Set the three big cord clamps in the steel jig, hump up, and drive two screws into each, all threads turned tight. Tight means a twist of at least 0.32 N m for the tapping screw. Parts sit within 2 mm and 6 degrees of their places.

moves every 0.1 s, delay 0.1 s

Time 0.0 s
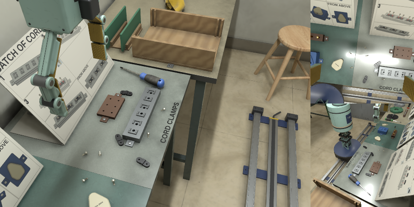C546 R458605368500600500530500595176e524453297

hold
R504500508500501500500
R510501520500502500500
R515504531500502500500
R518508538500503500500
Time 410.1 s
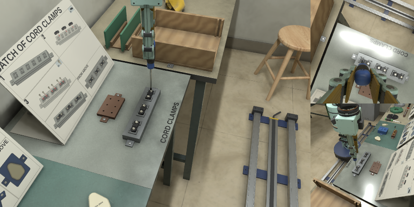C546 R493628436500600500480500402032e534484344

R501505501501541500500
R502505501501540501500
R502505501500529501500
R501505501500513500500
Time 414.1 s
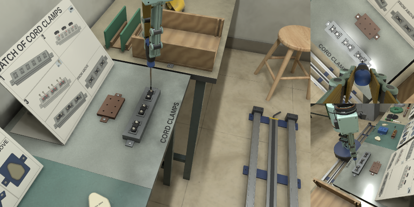C546 R495627436500600500450500587032e536483343

R499502502500465500500
R500505501
R500507500501503501500
R500505498501522500500
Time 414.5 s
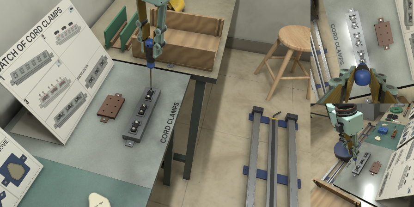C546 R495628437500600500421500561032e536483344

R501505498500534500500
R500505499500539500500
R501505499500541501500
R500505498500542501500
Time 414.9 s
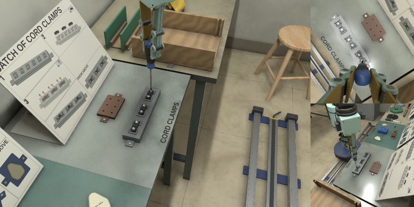C546 R495628436500600500461500592032e536483343

R500505498500542501500
R500505498500541500500
R500505499500541500500
R499505499500542500500
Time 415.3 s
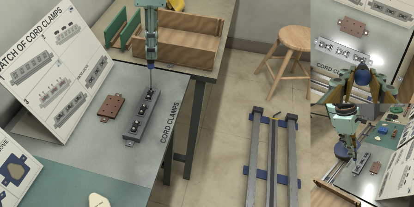C546 R495628435500600501521499598032e536482343

R499505499500542500500
R499505498500541500500
R499505498500541501500
R499505499500541501500
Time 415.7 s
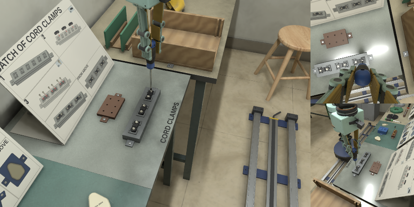C546 R495628435500600501573499568032e535482342

R498505500500541500500
R498505500500542500500
R499505500500542501500
R499505500500541501500
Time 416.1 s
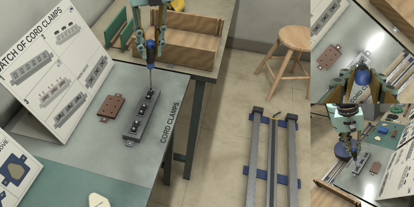C546 R494629435501600501599499513032e535482343

R499505500500541501500
R498505500500541501500
R499505500500542501500
R499505501500542501500
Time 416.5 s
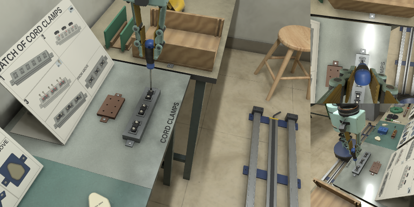C546 R493629435501600501589499455032e534483343

R499505501500541501500
R499505501500541501500
R499505502500542501500
R500505502500541501500
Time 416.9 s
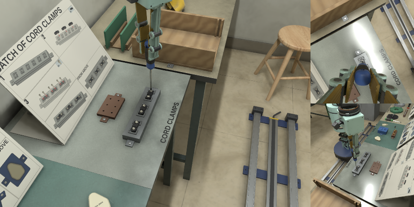C546 R493629435501600500547500412032e534483343

R500505502500541501500
R501505501501542501500
R501505501501542501500
R501505502501541501500
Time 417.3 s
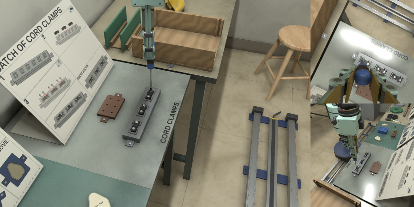C546 R493629436501600500487500401032e534483343

R501505502500541501500
R501505502500542500500
R501505501500537500500
R500505501500521500500
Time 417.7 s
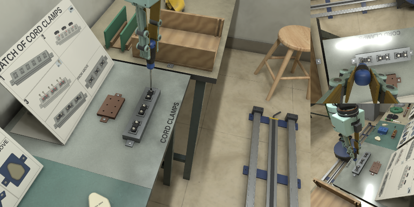C546 R493629437500600500434500425032e535484344

hold
hold
R500499499501496500500
R500494499501488501500
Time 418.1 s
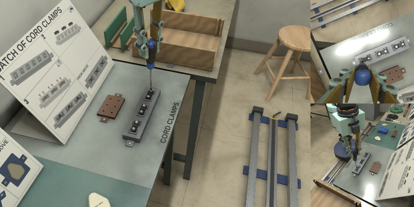C546 R493629437500600500427500432032e535484344

R500493499500476500500
R500496499500465500500
R499500499499460500500
R499500498500460500500
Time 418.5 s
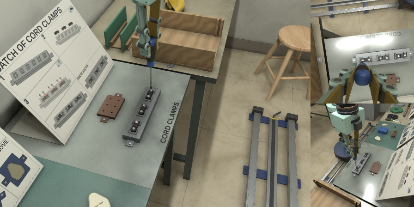C546 R493627436500600500461500408032e535483343

R499500498500460500500
R500500498500460500500
R501499499500460500500
R501500499500460499500
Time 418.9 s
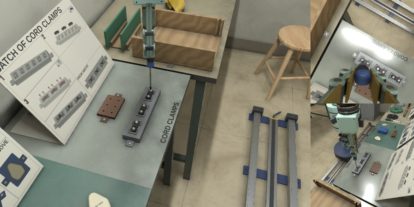C546 R493627435500600500522500402032e535482343

R501500498500460499500
R501500498500460500500
R501499499500461500500
R501499499500461500500
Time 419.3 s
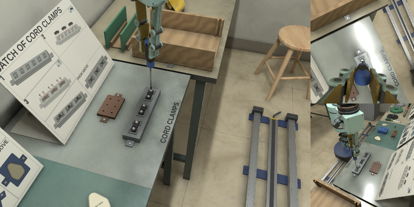C546 R493627435500600500569500428032e535482342

R501500499500461499500
R502500500500461500500
R502500500500461500500
R502500500500461500500
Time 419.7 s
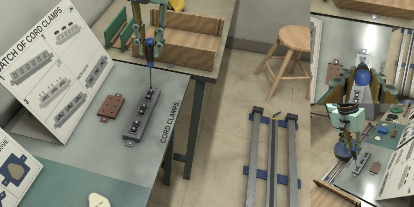C546 R494627435500600501599500487032e535481342

R501499500500461500500
R501499500500461499500
R501500501500461499500
R501500501500461500500
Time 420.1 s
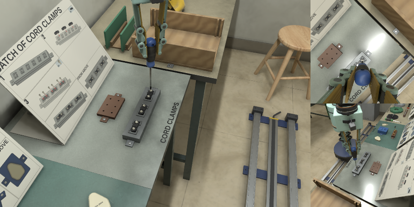C546 R494627435500600500589500546032e536481342

R502500501500461500500
R502499501500461500500
R501500501500461500500
R500500501500461500500
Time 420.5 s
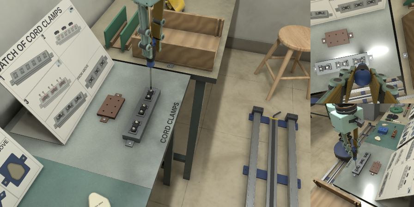C546 R495627435500600500553500585032e536481342

R500500502500461500500
R500500502500461500500
R500501502500460500500
R500501501501460500500
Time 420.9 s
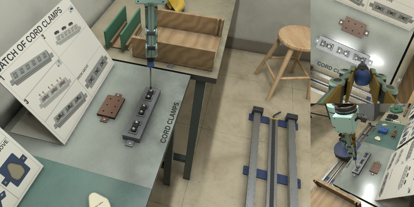C546 R495627436500600500496500600032e536482343

R500501501501460500500
R499501501500460500500
R498502502500460499500
R499504501500472500500
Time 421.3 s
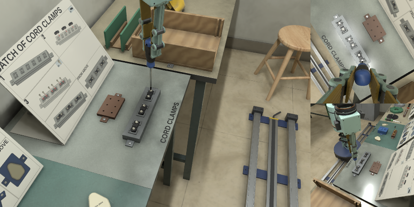C546 R495628436500600500432500574032e536483343

R500506500500492500500
R501506500500513500500
R501505499500529500500
R501505499500538500500
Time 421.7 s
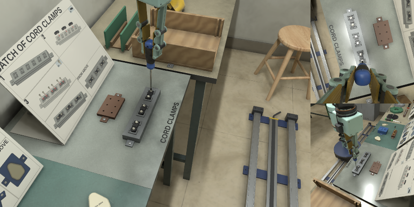C546 R495629437500600500431500572032e536483344

R501505498500541500500
R500505498500541500500
R500505498500541500500
R500505499500541501500
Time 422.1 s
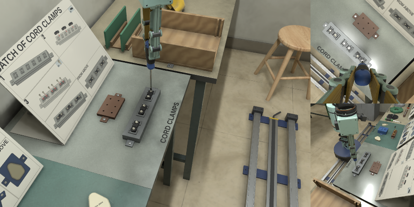C546 R495629436500600501483499599032e536483343

R500505499500542501500
R500505498500542500500
R499505498500541500500
R499505498500541500500
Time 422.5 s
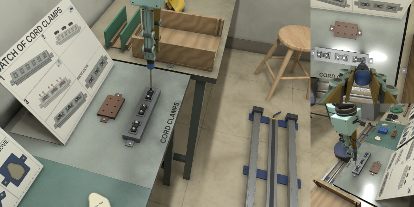C546 R495629435500600500543500590032e536482343

R499505499500541501500
R499505499500541501500
R498505499500542500500
R498505499500542500500
